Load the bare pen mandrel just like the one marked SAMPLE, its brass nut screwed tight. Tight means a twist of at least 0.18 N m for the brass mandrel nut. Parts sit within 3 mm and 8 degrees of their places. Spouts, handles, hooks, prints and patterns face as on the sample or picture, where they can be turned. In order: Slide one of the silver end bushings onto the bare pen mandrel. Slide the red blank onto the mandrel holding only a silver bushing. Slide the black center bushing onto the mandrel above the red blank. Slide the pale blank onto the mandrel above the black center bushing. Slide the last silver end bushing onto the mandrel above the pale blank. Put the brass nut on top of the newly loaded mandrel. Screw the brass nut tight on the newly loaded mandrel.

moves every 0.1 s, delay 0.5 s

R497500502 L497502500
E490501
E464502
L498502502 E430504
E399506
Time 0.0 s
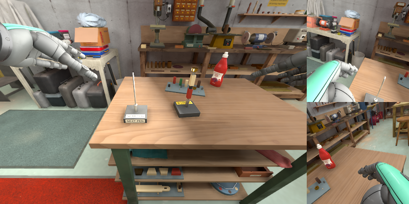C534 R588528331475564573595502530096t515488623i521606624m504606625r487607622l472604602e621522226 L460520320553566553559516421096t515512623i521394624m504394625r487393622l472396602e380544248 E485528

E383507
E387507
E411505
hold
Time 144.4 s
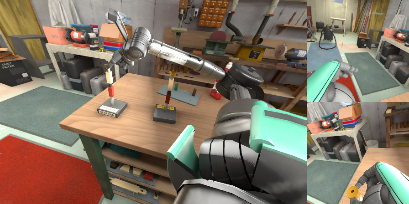C534 R457540375425565514519501598009t513530623i515564625m507545563r490542556l478542551e571531334 L416521278511566575595516473096t515512623i521394624m504394625r487393622l472396602e396542176 E448530

Rt499503500i500498500 Li498500500m500515500r500508501l500501501
Rt500501500i500499500r500499501 Li496500500m500547485r500538496l502520507
Rm500500502r500499501l500500501 Li495500500m501555465r502563471l505552499
Rt500503499i500497499 Lm502543453r502555450l507563471
R500499500t500504499i500496499l500500501 Li498500500m502519463r503528451l505543452
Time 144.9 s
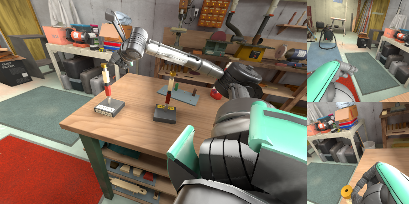C534 R457540375426565516521500598000t516541621i517553622m507544563r490543556l478542551e570530335 L416521278511566575595515473096t515512623i521394624m504394625r487393622l472396602e396542176 E448530

Rt501505499i501495499
Rt500503499i500497499 Ll500500484
Lr500500497l501500498
Rt500501500i500499500r500500501 L501501504t500495501i499505501r500500498l501500497
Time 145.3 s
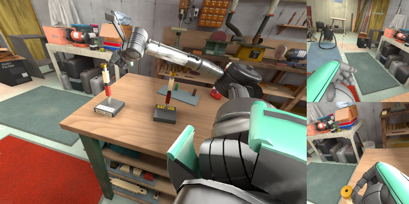C534 R457540375426565516521500598000t516541622i517554623m507544565r490542557l479541552e570530335 L416521278511566575595515473081t515512623i518394624m504438611r487432617l474418609e396542176 E448530

R500500500499500500500t500492501i499508501m500499503r500499503l500500502 L503502510t500489501i499511501
Rt500482502i499517502m499500504r500498507l500500504 L507505520t500488501i500511501l500499497
Rt500480502i499520502m499501505l500499504 L510510531499501499500t500487500i500512500
R501501500i499514501m499501504 L513515540499503499500t500495501i500506501
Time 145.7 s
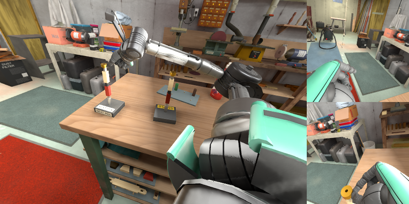C534 R457540375426565516521500598000t516541622i517553623m507544566r490542558l478541553e570530335 L416521278511566575595515473072t515512623i516395624m506457575r490460568l478461562e396542176 E448530

Rm500500502r500500502l500500502 L514519546499504499500t500480500i501521500m500500497r500500498l500500498
R502500500m500500502l500500502 L514523548499504499500t500496500i500503500m500500499r499500500l500500501e505506535
Rl501499502 L514525548499505498500t501485499i501513499m500500499r500500499l500500499e507507533
R502499499m500500501 L514527547499505498500t500504499i500494499m500500502r500500501l500500501e508509531
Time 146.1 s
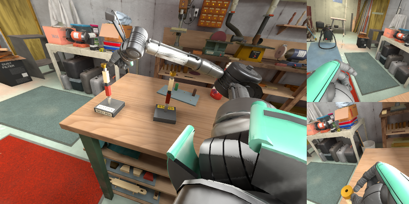C534 R457540375426565515521501598002t515534623i516560624m507544568r490541561l478541555e570530335 L417522282511566575595515473057t515503624i515405625m506457575r490460566l479461560e396542181 E448530

Rm500499501 L514529546499506498500t500505500i500495500e510511530
L513530545499506498500t499508500i499492500m500500501e511511529
Rm500499501 L512531545498506498500e513511528
L512532544498506498500e514511528
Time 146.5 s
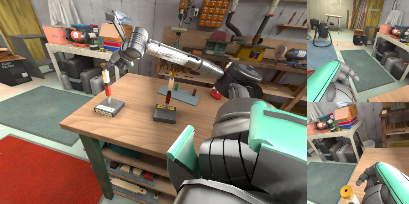C534 R457540375426565515521501598024t515520624i515574625m506544572r490540566l478540558e570530335 L423529299516567573594513468033t515487625i516421626m506457573r490460565l479461559e397544195 E448530

L513533544499506498500e516511527
L513534543499506498500e517512526
L512534542499506497500e519510526
L512536541499505497500e520510525
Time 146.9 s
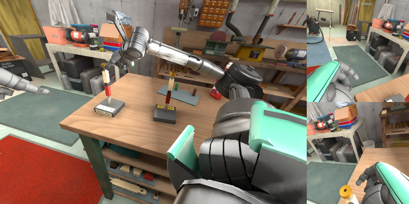C534 R458540375426565515521501598024t515520624i515574625m506544573r490540566l479539559e571531334 L429540318523568570591510460040t515491625i515415625m506457574r490460566l479461559e401548208 E448530

L512536541499505498500
L513537540499505498500
L514538539499504498500e524502526
L513536536499503499500e522491524
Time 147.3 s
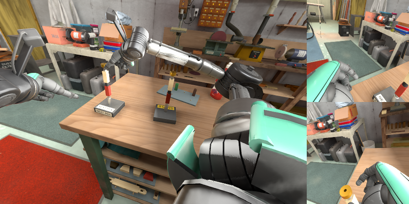C534 R458540375426565515521501598024t515520624i515574625m506543574r490540566l479539559e571531334 L434553336531569565588506452042t515492624i515414625m506457574r490460566l478461560e407552219 E448530

L511532531500503499500e520486522
L509525523e518487518
L507519515e515493513
L504510508
